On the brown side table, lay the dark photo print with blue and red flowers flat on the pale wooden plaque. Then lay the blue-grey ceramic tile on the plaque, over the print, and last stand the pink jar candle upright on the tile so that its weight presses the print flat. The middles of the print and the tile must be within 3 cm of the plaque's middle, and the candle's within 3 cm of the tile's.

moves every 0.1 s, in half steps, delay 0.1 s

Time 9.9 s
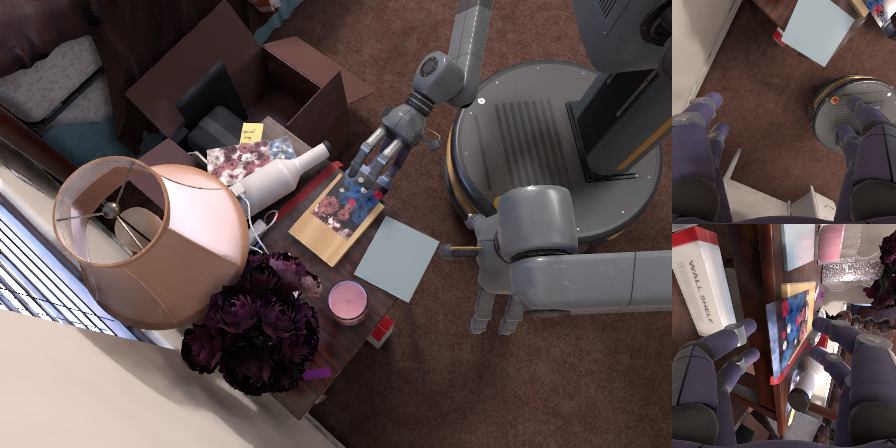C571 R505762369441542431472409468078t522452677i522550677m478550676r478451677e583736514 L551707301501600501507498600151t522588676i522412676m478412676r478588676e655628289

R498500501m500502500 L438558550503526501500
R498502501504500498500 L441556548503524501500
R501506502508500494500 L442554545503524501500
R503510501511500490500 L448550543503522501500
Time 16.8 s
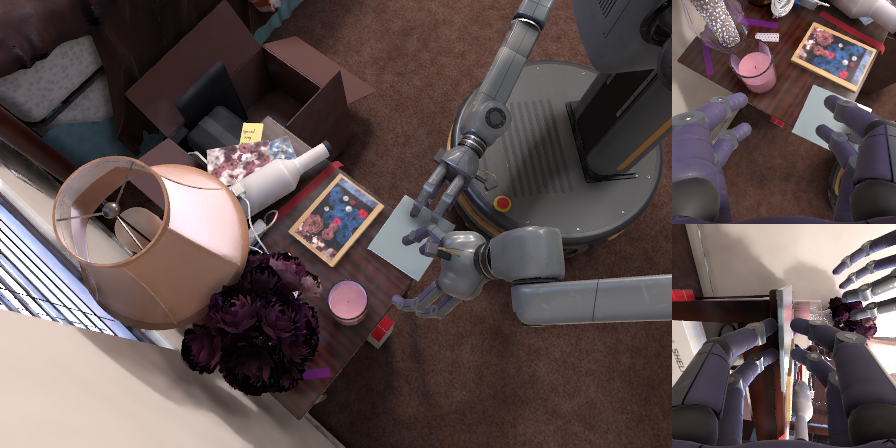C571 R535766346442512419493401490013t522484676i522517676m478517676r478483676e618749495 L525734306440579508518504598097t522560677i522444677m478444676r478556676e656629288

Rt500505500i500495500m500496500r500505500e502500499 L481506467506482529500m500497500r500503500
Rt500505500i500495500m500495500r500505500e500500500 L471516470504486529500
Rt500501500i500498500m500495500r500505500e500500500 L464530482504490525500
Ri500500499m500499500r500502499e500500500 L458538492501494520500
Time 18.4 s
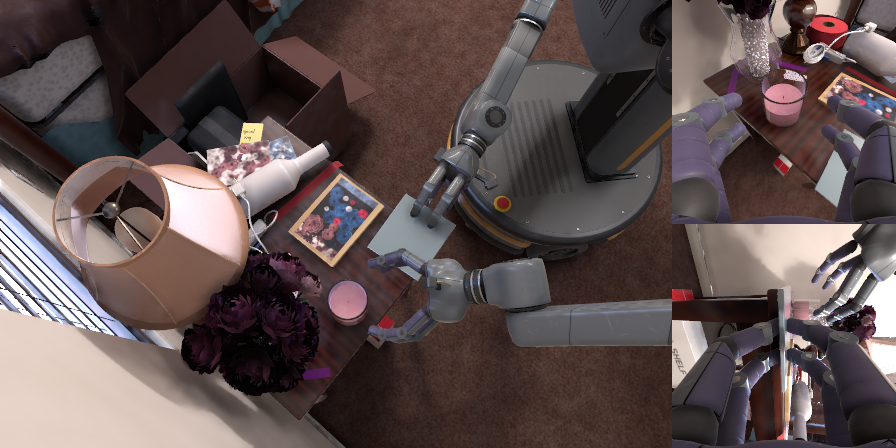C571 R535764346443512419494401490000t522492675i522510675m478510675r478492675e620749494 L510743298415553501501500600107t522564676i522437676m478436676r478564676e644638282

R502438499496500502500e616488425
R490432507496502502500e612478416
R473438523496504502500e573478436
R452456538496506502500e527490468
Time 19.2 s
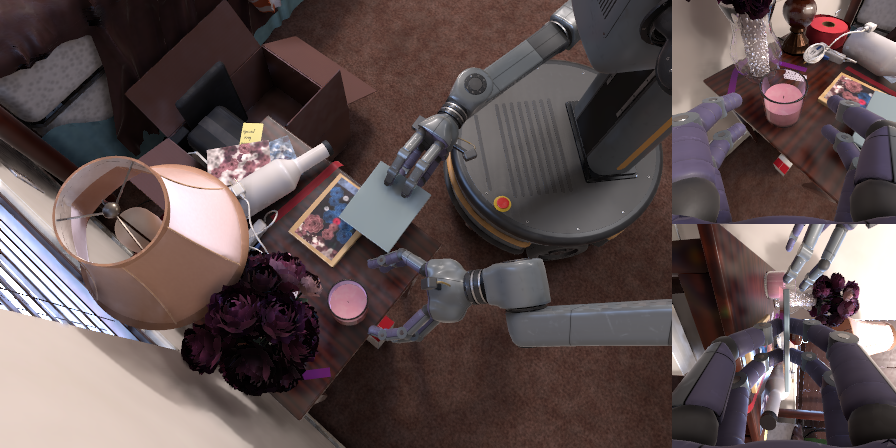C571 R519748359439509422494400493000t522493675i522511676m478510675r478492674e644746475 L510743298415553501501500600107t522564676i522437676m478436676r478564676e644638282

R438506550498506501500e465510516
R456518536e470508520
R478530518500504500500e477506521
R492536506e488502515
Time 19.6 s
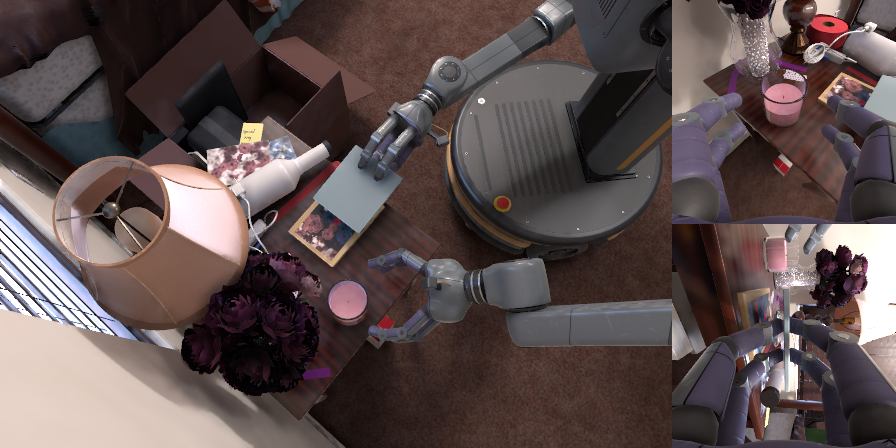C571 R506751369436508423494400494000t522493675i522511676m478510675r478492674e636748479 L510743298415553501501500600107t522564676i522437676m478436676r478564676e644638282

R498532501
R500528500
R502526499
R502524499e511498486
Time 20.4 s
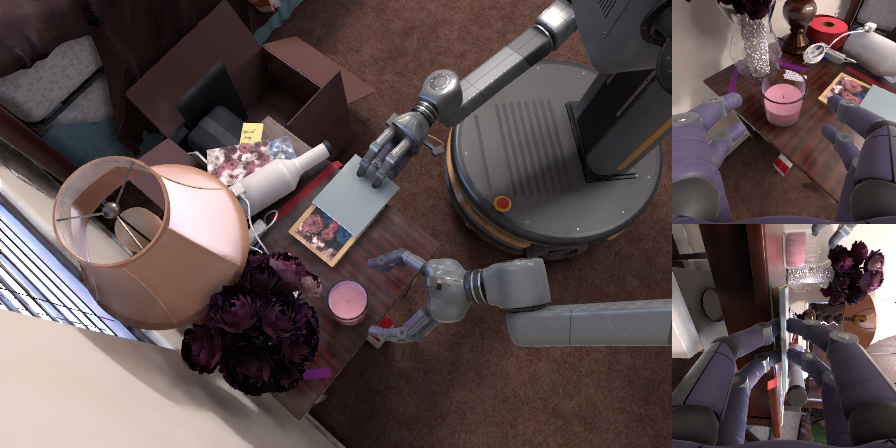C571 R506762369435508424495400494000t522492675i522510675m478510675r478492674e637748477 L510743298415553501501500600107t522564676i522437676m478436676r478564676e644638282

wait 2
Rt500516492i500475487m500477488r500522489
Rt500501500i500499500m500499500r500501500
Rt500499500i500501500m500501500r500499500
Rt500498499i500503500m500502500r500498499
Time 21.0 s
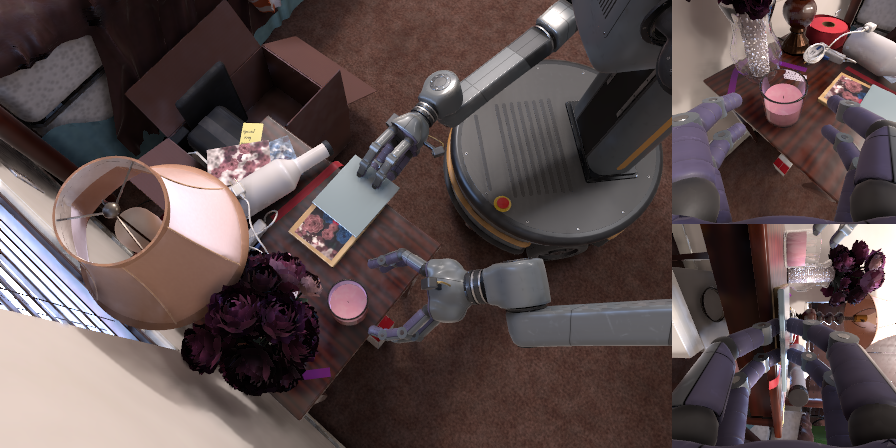C571 R506763369435508424494400494001t522491676i522511676m478511675r478491675e637748477 L510743298415553501501500600107t522564676i522437676m478436676r478564676e644638282

Rt500498499i500503499m500503499r500498499
Rt500492500i500508500m500508500r500493500
Rt500482500i500515500m500517500r500482500
Rt500481500i500517500m500517501r500481501
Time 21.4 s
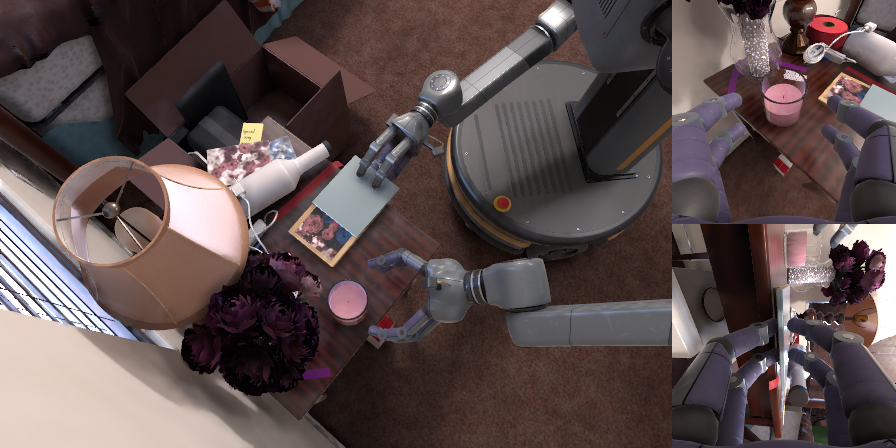C571 R506763369435508424494400494010t522486675i522515675m478515675r478487675e637748477 L510743298415553501501500600107t522564676i522437676m478436676r478564676e644638282

Rt500488500
Ri500507500
hold
hold
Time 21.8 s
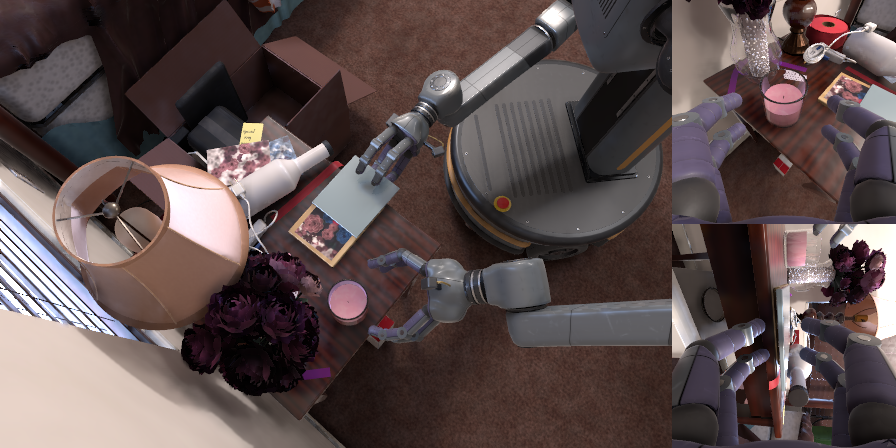C571 R506763369435509424494400494044t522468676i522531675m478531676r478469676e637748477 L510743298415553501501500600107t522564676i522437676m478436676r478564676e644638282

R504500503504498498500m500501500e489504523
R507502510508498494500e473508557
R512498514510500493500e472504564
R514496515510500493500e489500544
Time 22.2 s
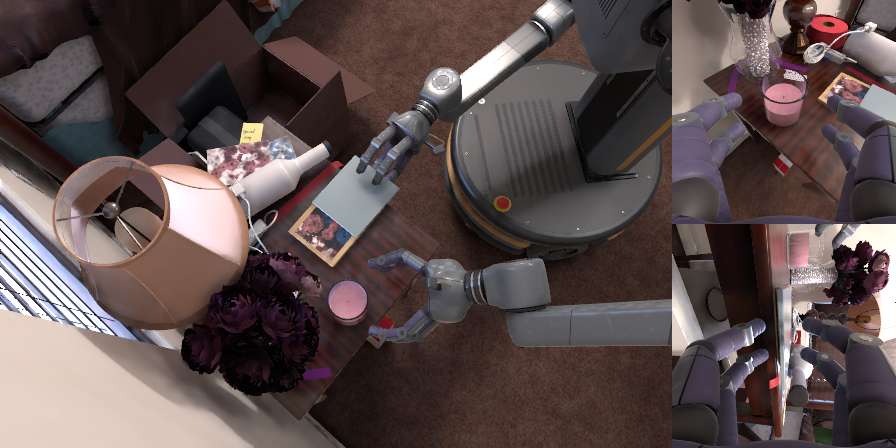C571 R507763370436512424492401491046t522468676i522533676m478532676r478468676e634749483 L510743298415553501501500600107t522564676i522437676m478436676r478564676e644638282

R514500515509498491500e510498515 L500500500
R514504513511498490500e532494479
R514504518512500489500e551490451
R521506528519500484500
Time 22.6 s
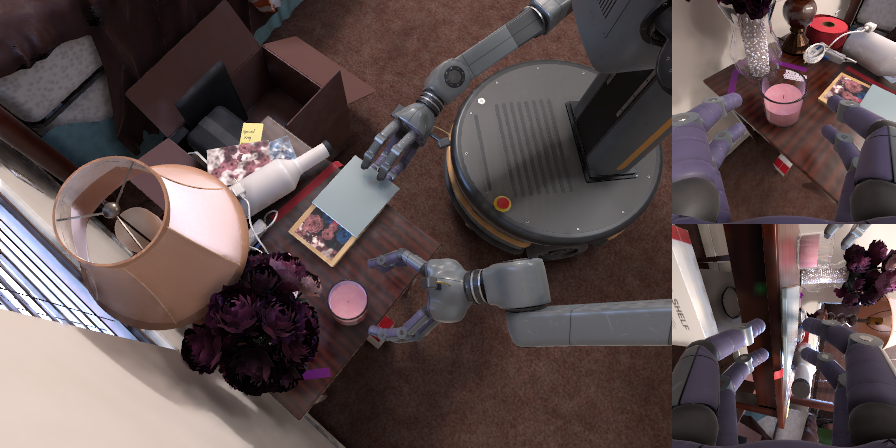C571 R510763373437522425486402483046t522468676i522533676m478532676r478468676e636748486 L510743298415553501501500600107t522564676i522437676m478436676r478564676e644638282

R525508532523500479500
R519512528520500483500
R511516517514500488500
R496514497
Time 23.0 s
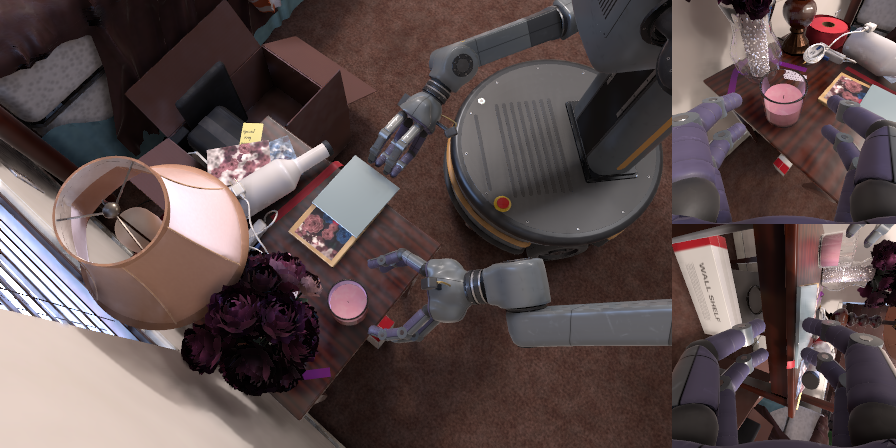C571 R515766379441540430474408469046t522468676i522533676m478532676r478468676e649744474 L510743298415553501501500600107t522564676i522437676m478436676r478564676e644638282

R484508481e472508494
R477504473502500499500e463512499
R477500473e462510497
R477498473e468508490
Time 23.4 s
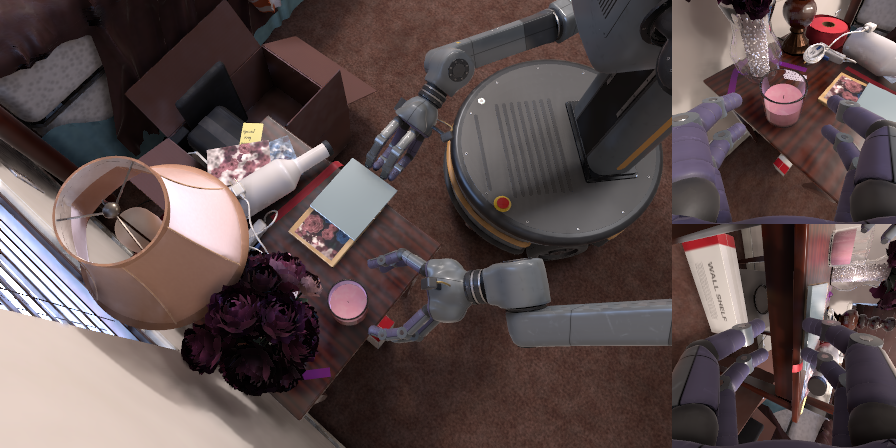C571 R512768376442544432472410467046t522468676i522533676m478532676r478468676e644746472 L510743298415553501501500600107t522564676i522437676m478436676r478564676e644638282

R477498473e469506484
R477500473e466508490
R477498473e465506493
R478500475e465506498
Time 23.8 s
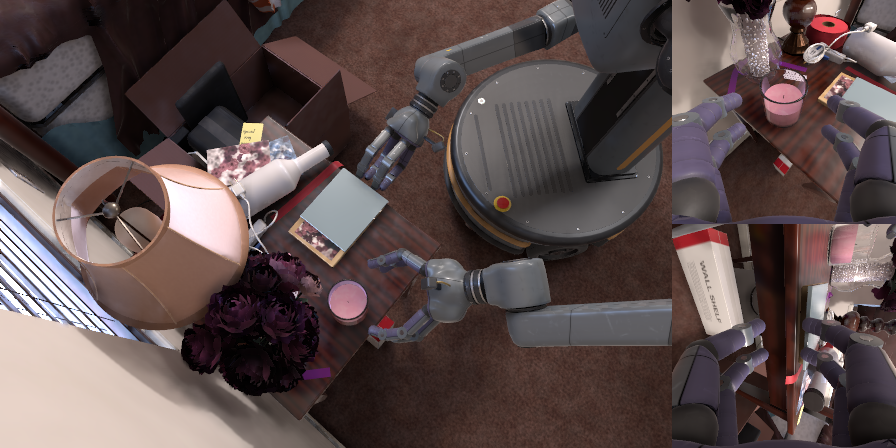C571 R508768371442544432472410466046t522468676i522533676m478532676r478468676e637747470 L510743298415553501501500600107t522564676i522437676m478436676r478564676e644638282

R483500480
R492498488
hold
R500500500
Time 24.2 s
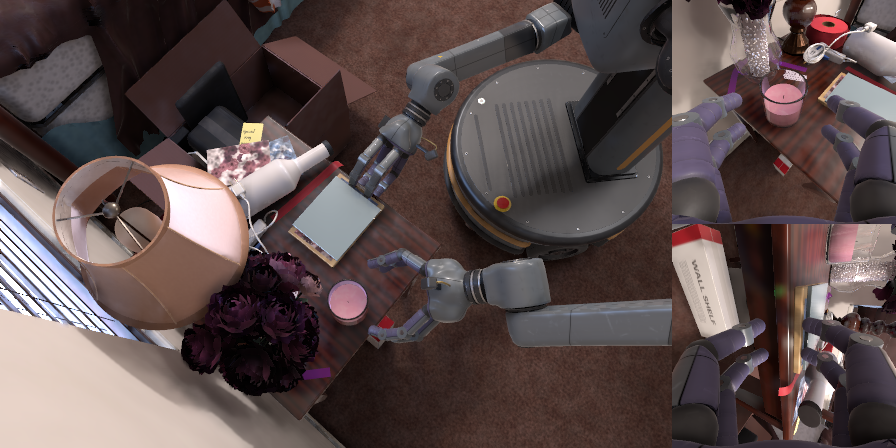C571 R504768366442544432472410466046t522468676i522533676m478533676r478468676e632748468 L510743298415553501501500600107t522564676i522437676m478436676r478564676e644638282

hold
hold
R507498510 L485508501
R518496522 L470518502
R528494537 L458526501
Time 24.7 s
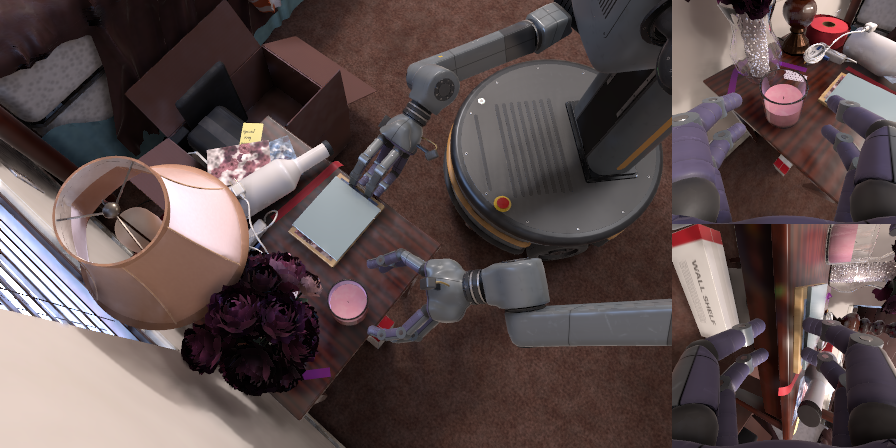C571 R504768367442544432472410466046t522468676i522533676m478533676r478468676e633748469 L509744298415553501501500600107t522564676i522437676m478436676r478564676e643639281

R535490552 L454528499t500494500i500505500m500505500r500495500
R536484565e536496558 L459524499t500493500i500506500
R533478573 L466520499m500506500r500495500
R525478570 L474516502i500505500m500506500r500495500
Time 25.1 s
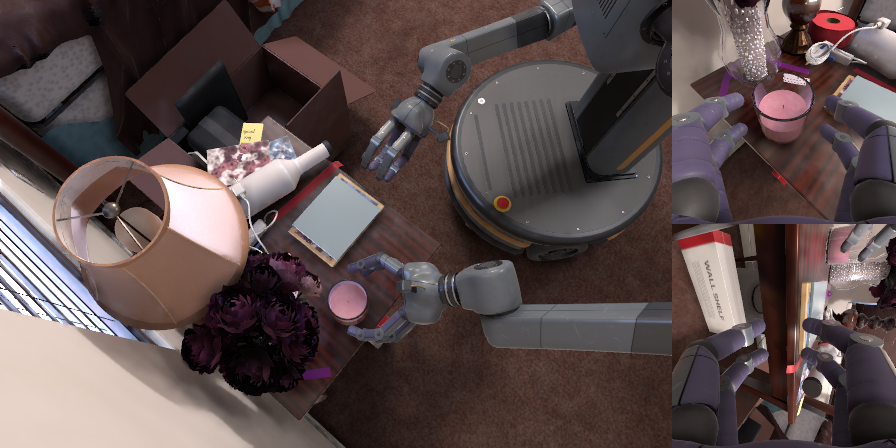C571 R510766376442544432472410466046t522468676i522533676m478533676r478468676e641747478 L500749298415553501501500600102t522560676i522439676m478439676r478561676e636649279

R519480560 L480512501t500496500i500507500m500509500r500491500
R514484545 L488508499t500492500i500513500m500512500r500488500
R507490528e507496528 Lt500491500i500512500m500512500r500488500
R503496514e500498518 Lt500491500i500512500m500512500r500488500
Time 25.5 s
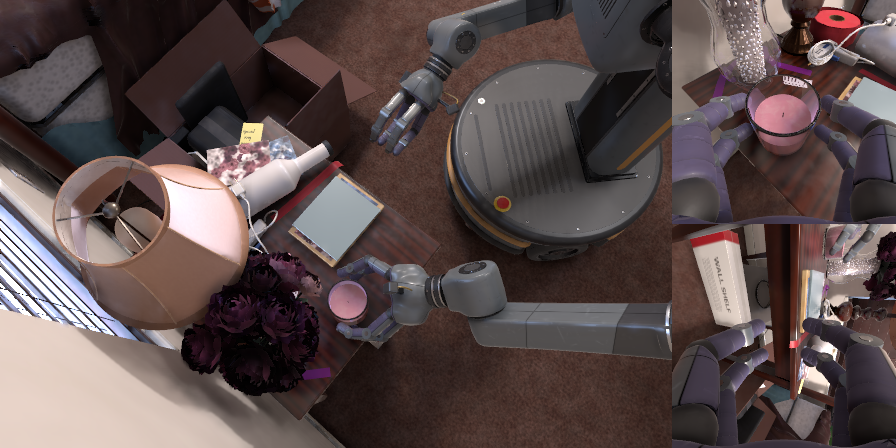C571 R516761391442544432472410466046t522468676i522533676m478533676r478468676e647745487 L494753298415553501501500600085t522553676i522449676m478449676r478551676e634655278

R500498504e499500507 Lt500489500i500500501m500499500r500488500
Lt500488500i500498500m500498500r500501500
Lt500497500i500510499m500511499r500493499
Lt500489497i500530494m500530494r500479495
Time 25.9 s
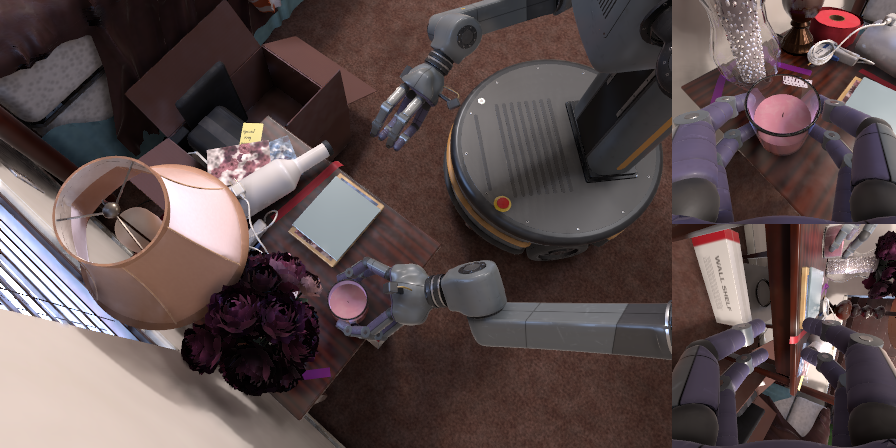C571 R516760393442544432472410466046t522468676i522533676m478533676r478468676e647745490 L494753298415553501501500600071t522542676i522452676m478451676r478544676e634655278

Lt500478494i500542488m500542489r500464490
Lt500474493i500542487m500542488r500460488
Li500540488m500540488
hold
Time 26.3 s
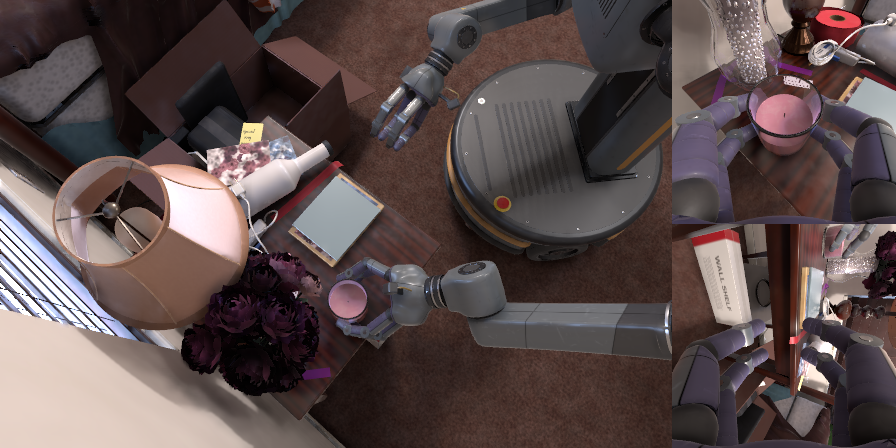C571 R516760393442544432472410466046t522468676i522533676m478533676r478468676e647745490 L494753298415553501501500600068t522544676i522457676m478456676r478544676e633655278

Lt500474493
L503496501
L507484501
L510466502
L509444509
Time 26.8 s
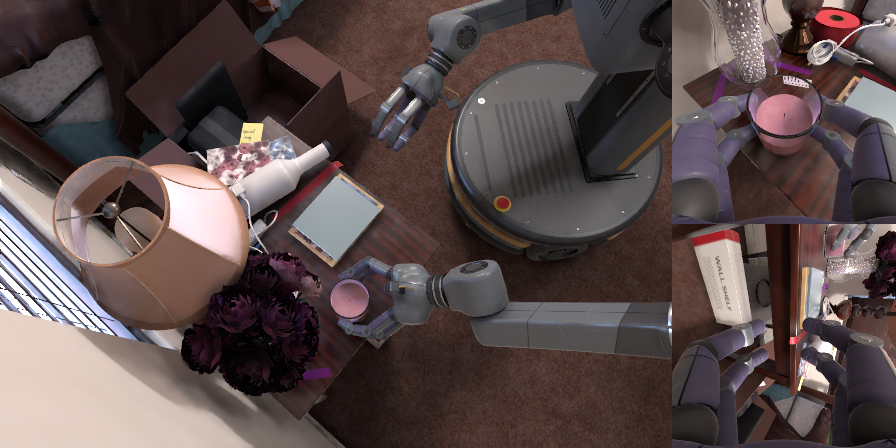C571 R516761393442544432472410466046t522468676i522533676m478533676r478468676e647745490 L495751298416554501501500600067t522544676i522457676m478456676r478544676e634653278

L510434524500504500500
L501452554500510500500
L487476581499514503500
L479494596501514502500
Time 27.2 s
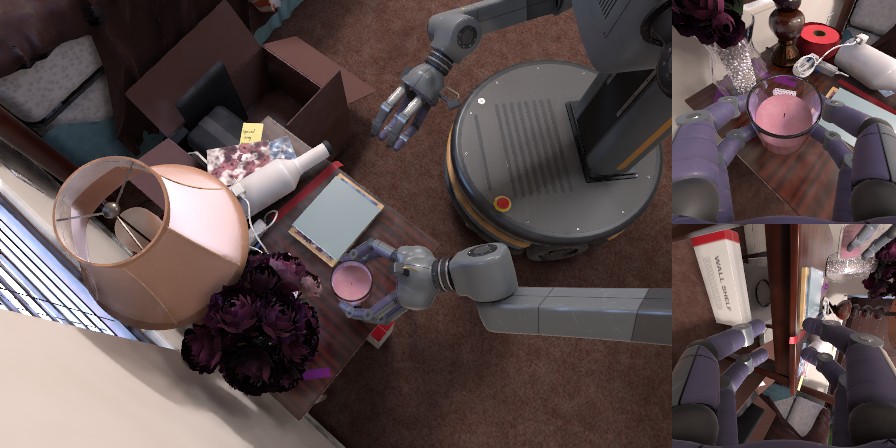C571 R516760393442544432472410466046t522468676i522533676m478533676r478468676e647745490 L496740307416553505506500600067t522543676i522457676m478456676r478544676e636644279

L479498599500514500500
L480498593500516500500e474538493
L482496588500514500500e483554493
L485494568501510502500e488546495
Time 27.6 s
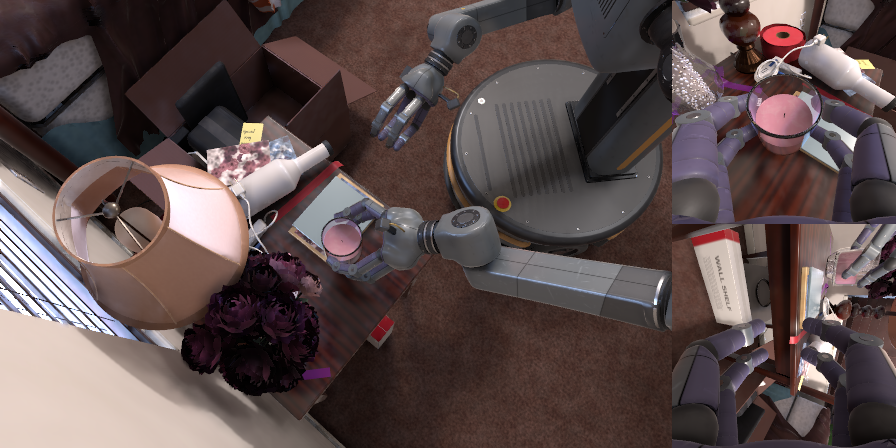C571 R516760393442544432472410466046t522468676i522533676m478533676r478468676e647745490 L492741325417554513516500599067t522544676i522457676m478456676r478544676e629649278

L491498540501506502500
L493498522499504503500
L496498518500504500500
L497498520500504500500
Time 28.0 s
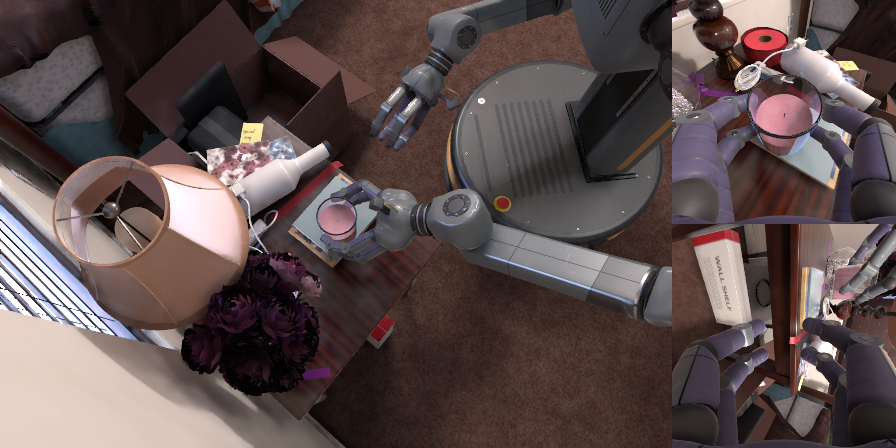C571 R516760393442544432472410466046t522468676i522533676m478533676r478468676e647745490 L490741336417553518521500598067t522544676i522457676m478456676r478544676e627657277

L497496520e496516500
L497498520500502500500e493514499
L496498518500504500500e490504498
L496498518e485504501
